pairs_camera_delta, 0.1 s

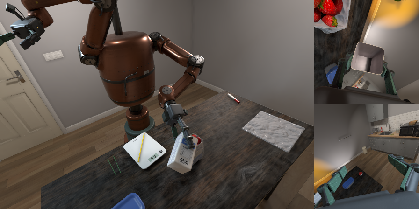R -565 -208 561, -5 79 -61, -99 4 12, 138. L 114 174 614, 27 84 -48, 27 -54 -79, 76. Camera 715, -10 -82 -56

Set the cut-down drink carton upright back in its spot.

R: position x=+0 y=+0 z=+0 | L: position x=-15 y=+7 z=-1 rotation rx=+6.8 ry=+9.3 rz=-3.3 grip=-6
